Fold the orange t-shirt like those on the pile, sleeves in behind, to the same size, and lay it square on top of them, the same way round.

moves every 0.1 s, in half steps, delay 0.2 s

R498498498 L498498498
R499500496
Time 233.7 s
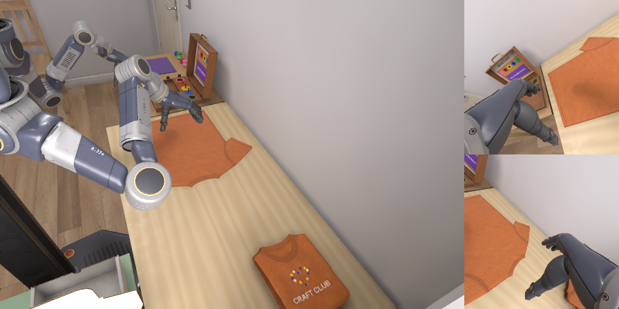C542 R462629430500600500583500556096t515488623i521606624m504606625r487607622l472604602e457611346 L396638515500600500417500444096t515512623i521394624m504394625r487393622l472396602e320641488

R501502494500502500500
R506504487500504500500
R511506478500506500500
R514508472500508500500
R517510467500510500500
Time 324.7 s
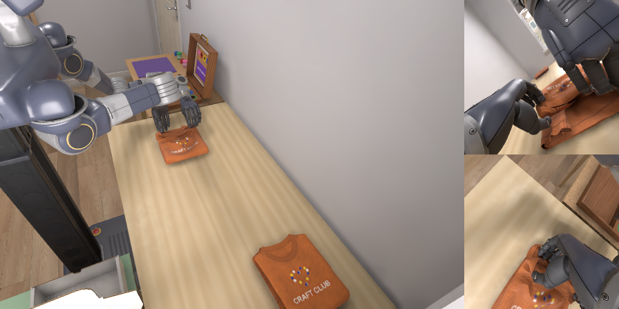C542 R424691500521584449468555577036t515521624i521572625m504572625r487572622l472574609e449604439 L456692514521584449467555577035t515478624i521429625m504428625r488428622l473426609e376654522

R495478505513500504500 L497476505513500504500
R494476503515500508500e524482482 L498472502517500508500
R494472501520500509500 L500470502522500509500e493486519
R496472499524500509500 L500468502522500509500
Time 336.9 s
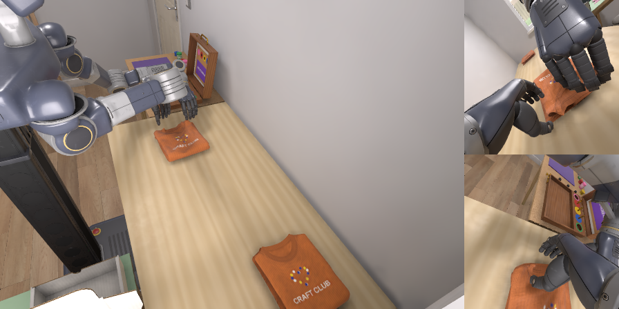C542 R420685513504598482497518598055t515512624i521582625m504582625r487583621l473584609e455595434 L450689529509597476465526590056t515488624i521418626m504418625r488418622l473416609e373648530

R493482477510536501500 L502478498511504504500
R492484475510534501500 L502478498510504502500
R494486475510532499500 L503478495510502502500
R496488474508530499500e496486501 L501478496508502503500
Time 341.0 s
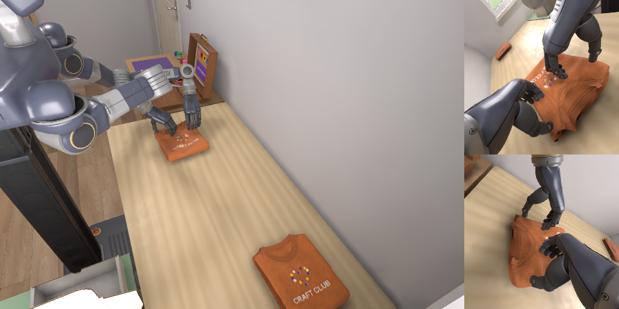C542 R428695500500600500600500505055t515512624i521582625m504582625r487583621l473584609e440605445 L455695517500600500479500598056t515488624i521418626m504418625r488418622l473416609e379648528

R499520496 L498520498
R500514498 L498514498
R500508498 L498508498i500501500
L498508498m499501500
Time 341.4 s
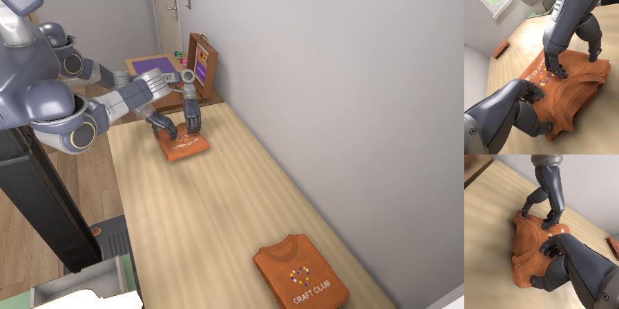C542 R428700500500600500600500505055t515512624i521582625m504582625r487583621l473584609e439607445 L455700517500600499479500598056t515488624i521418626m504418625r488418622l473416609e379649527

hold
Rt499499500 Lt501499500
Rr501499501
hold
Lm500500501
Rm501500501
hold
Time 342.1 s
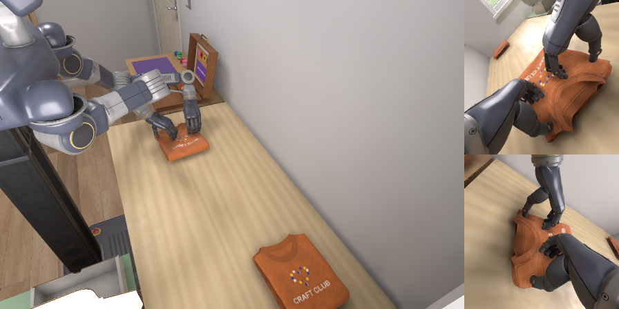C542 R428700500500600500600500505055t515512624i521582625m504582625r488582622l473584609e439607445 L455700517500600499479501598056t515489624i521418625m504418625r488418622l473416609e379649526

Lt501498500
Ri499500500r500501499
hold
Rr499501500
Lt502498500
hold
Ri501501500m499500500
hold
Rt500499501 Lm499499500
Li500501499
Rm500501500r501500500 Lt501499500
hold
Rt500499500m501501500 Li500501500
Li500501501
hold
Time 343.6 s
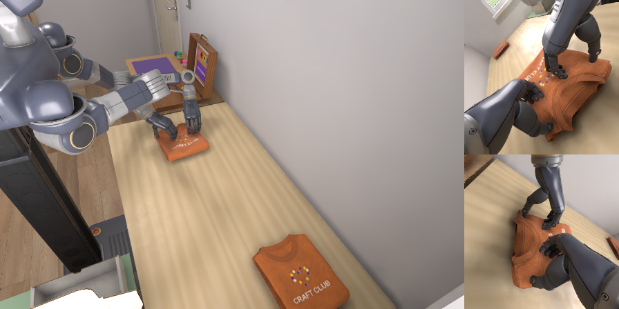C542 R428700500500600500600500505055t515512625i521582625m504582625r488582622l473584609e439607445 L455700517500600499479501598055t515488624i521418625m504418625r488418622l473416609e379649526

Ri500500501
Rt500499499 Lm500499500
Rr499500499
hold
Ri500500499 Li501501500
Lm500500501
Rr500500501
Rm500500501
Rt500500501
hold
Rm499501500
hold
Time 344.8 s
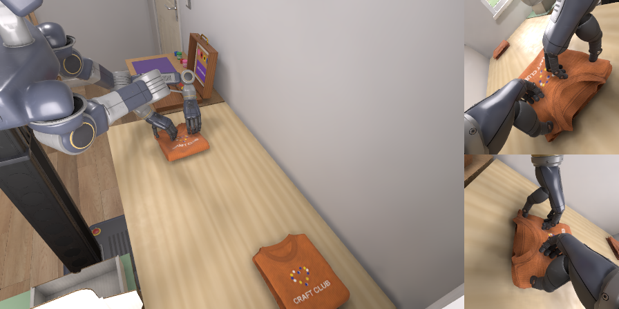C542 R428700500500600500600500505055t515512625i521582625m504582626r487582622l473584609e439607445 L455700517500600499479501598055t515488624i521418625m504418625r488418622l473416609e379649526

hold
Rm500501500
Rr501501500
Lt500499501
Li500501501
Rt500499500
Rm501501501 Lt501499500
Rt500504499i500495500m500495500r499495500l500494500 Lt500496499i500505499m500505500r500505500l500505500
R502506498t500505500m500495500 L500508498
Ri500495500m500495500r500495500l500494500 L499508496t500495500m500505500r500505500l500504500
R501504496t500505500i500495500m500495500r500495500l500494500 Lt500495500i500505500m500505500r500505500l500504500
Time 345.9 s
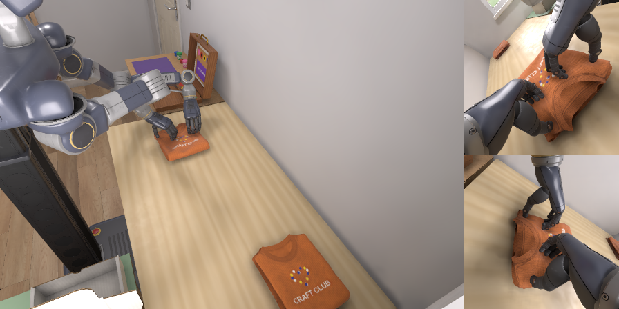C542 R428700500500600500600500505052t515513624i521580625m504580625r488580622l473581609e439607445 L455700516500600499479501598052t515487625i521420626m504420625r488421622l473419609e379649526

R501504496i500495500m500495500r500495500l500494500 L498506498m500505500r500505500l500505500
R504506497t500505500i500495500m500495500r500495500l500494500 Lt500495500i500505500m500505500r500506500
R504506497t500505500i500495500m500495500r500495500l500495500 L498506498t500495500i500505500m500505500r500506500l500505500
R504504497t500505500i500495500m500495500r500495500l500495500 L499506496t501495500i500505500m500505500r500506500l500505500
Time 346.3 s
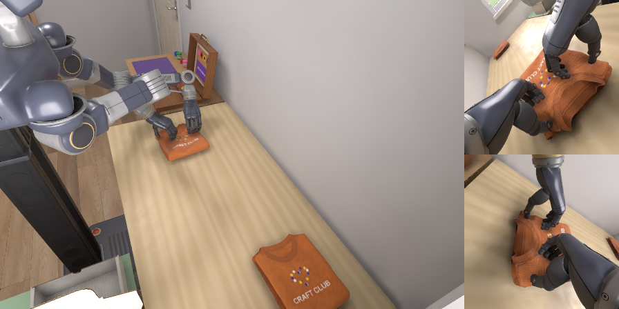C542 R428700500500600500600500505045t515515624i521574625m504575625r487574622l472573609e439607445 L455700516500600499479501598045t514484624i521424625m504425625r488427622l473424609e379649526

Rt500506500i500495500m500495500r500495500l500495500 Lt501494500i500505500m500505500r500506500l500505500
R502506498t500506500i500495500m500495500r500495500l500495500 Li500505500m500505500r500506500l500505500
R503506495t500506500i500495500m500494500r500495500l500495500 L500508498t500494500i500505500m500505500r500506500l500505500
Rt501507500i500494500m500494500r500495500l500495500 L499508496t500493500i500506500m500505500r500506500l500505500
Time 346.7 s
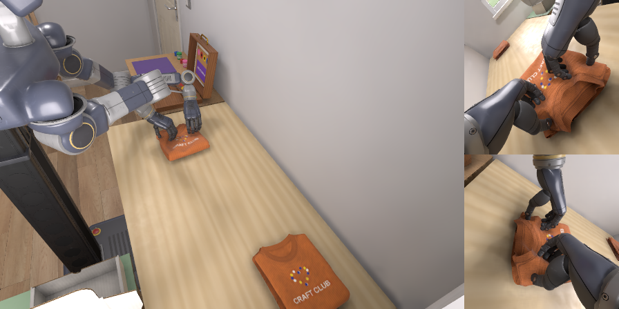C542 R429700500500600500600500505038t514517625i521569626m504571626r488568622l472567609e440607445 L455700515500600499479501598037t515481625i521427625m504429625r488434622l472430609e379649526

R502506498t501507500i500494500m500494500r500494500l500495500 Lt500493500i500506500m500505500r500506500l500505500
R504506497t501508500i500494500m500494500r500494500l500495500 L498508498t500492500i500506500m500505500r500506499l500505500
Rt500509499i500493499m500493499r500494500l500495500 L498508498t500491499i500507499m500506499r500506499l500505500
R502506498t500504499i500493499m500493499r500494500l500495500 L499508496t500491499i500508499m500506499r500506500l500505500e501496504
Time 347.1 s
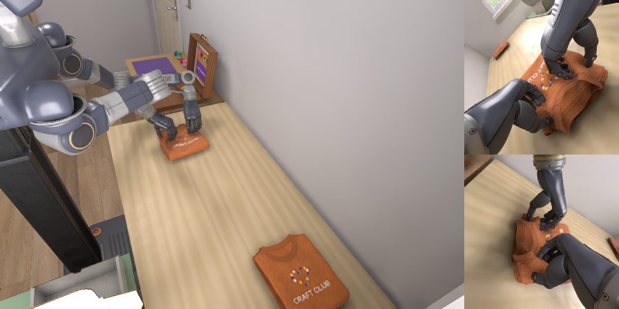C542 R430700500500600500600500505029t514520625i521564626m504565626r487561622l472560609e440607445 L455700515500600499479501598030t515477625i521431626m504434626r488441622l472437609e379649526

R502506498i500493499m500493499r500494500l501495500 Lt501496499i500505499m500506500r500505500l500506500
R501506496i500494500m500494500r500494499l501495500 Li499501499r500505500l500506500
Ri500494500m500494500r500493499l500495500 L498508498m500505500r500506499l500506500
Ri500493499m500493499r500494499l500496500 Lm500506499l501506500
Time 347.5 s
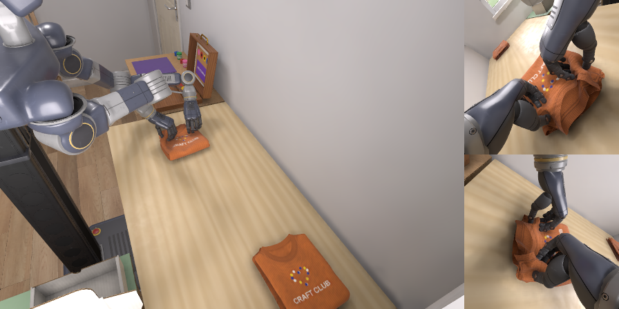C542 R431700500500600500600500505022t514522625i521557626m504560626r487555622l472554609e440607444 L455700514500600499479501598022t515474625i522435626m504439626r488447622l472444609e379649527

R497506496i500492499m500492499r500495500 Li500499500m500506499
Ri499493499m500498499 Lt501492498i500501500m500502499r500492500l500496500
Rt501507499i499497499m501497498 Lt501484496i500504499m500503498l500491500
Rt501516498i499494498m501495498 Lt502477493i500508498m500506497l500492500
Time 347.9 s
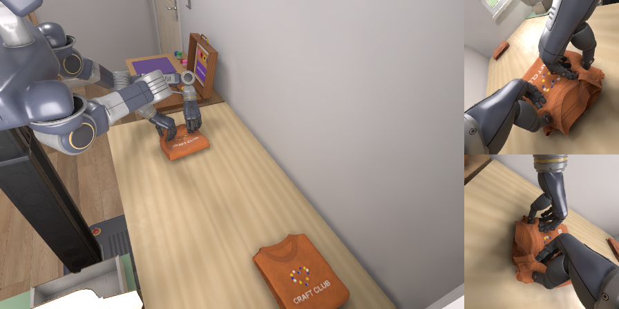C542 R431700500500600500600500505018t514520625i522552626m503555627r487549622l472549609e441607444 L455700514500600499479501598021t515475625i521435625m504442626r487451622l473450610e379649527

Rt502523495i499491496m501492497 Lt502478493i499509497
Rt503527493i499489495m500491497 Li499508498
Rt503525493i499488495 L500506502
Rt503525493m500492497 Lr500501500l500501500
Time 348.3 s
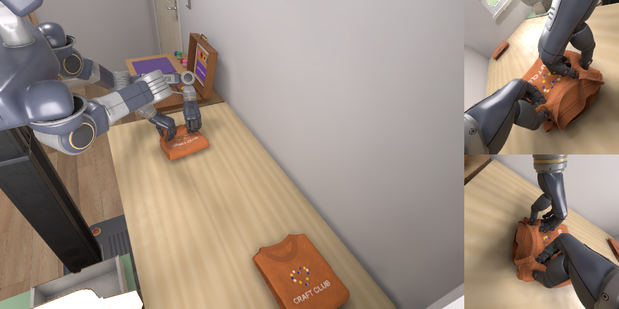C542 R431700500500600500600500505011t514525624i521549625m504553626r487548622l472549609e441607444 L455700514500600499479501598009t516463622i521438624m504441625r487443622l472441609e379649527

Rt503526493i498488495m501491497 Lm500507497
Li500507498
Rt503526492m501491496
Rm500490496
Rt503526492
Lm501507498
R495506495 L500504500
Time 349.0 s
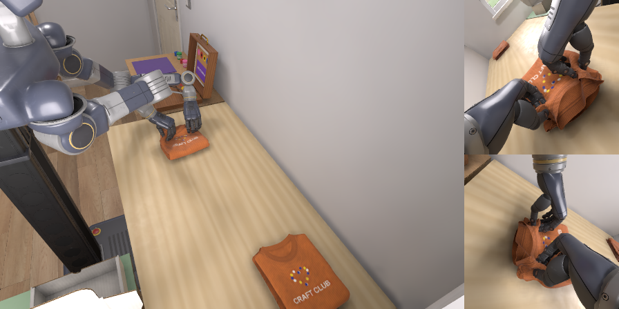C542 R431700500500600500600500505008t514527625i521549625m503551627r487548622l472549609e441607444 L455700514500600499479501598008t517463623i521438624m503441625r487444622l472442609e379649527

R495502493 L500500500
R497496492500500498500 L502494498500500500500
R499488490 L501486496498500500500m500508497
R499478490499500496500 L503476493i500507498r500501500l500501500
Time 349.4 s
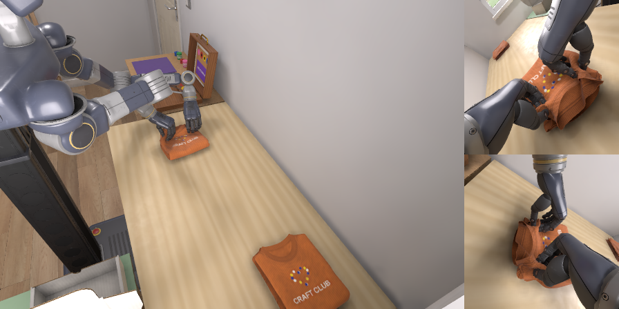C542 R431699500501600500600499505007t514527625i521549625m502551627r487548622l472549609e441606444 L455700514500600499479501598008t517463622i521438624m504442626r487444622l472442609e379649527

R499472490499500496500 L503470493498498498500t500486495
R499470490501500496500e502474500 L503468492496500499500
R501470490501500496500 L503468492496500499500
R501470490499500496500 L503470492496500499500t500486495i499508498m501508497
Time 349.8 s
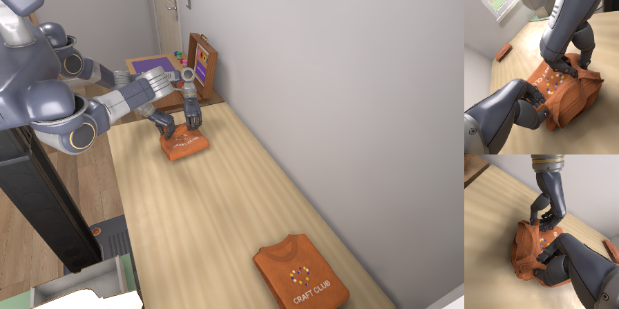C542 R432694498504600500600496505007t514527625i521549625m502550627r487548622l472549609e442602444 L456694513500600496479504598006t517462622i521439624m503442626r487445622l472443609e380648527

R502474490499500496500 L503474492496500499500r500501500
R501480492 L503478493l500501500
R499486496500500498500 L501486496t500485495
R499492496 L499492496498500500500
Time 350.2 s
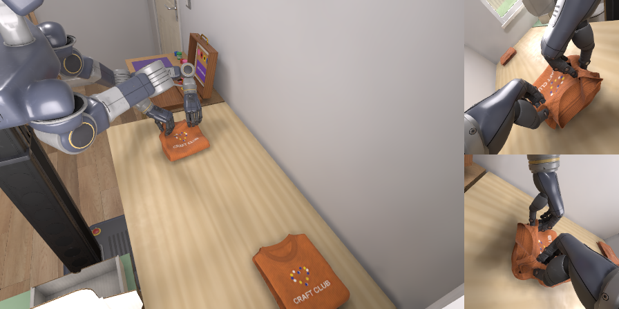C542 R432688497506600500600494505007t514527625i521549625m502550627r487548622l472549609e443598443 L457688511501600494479506598006t517462623i521439625m504443626r487446622l472443609e380647528

Lr500501500
L500498498t500485494i500509497m501509496l500501500
R500498498 L500498498
hold
hold
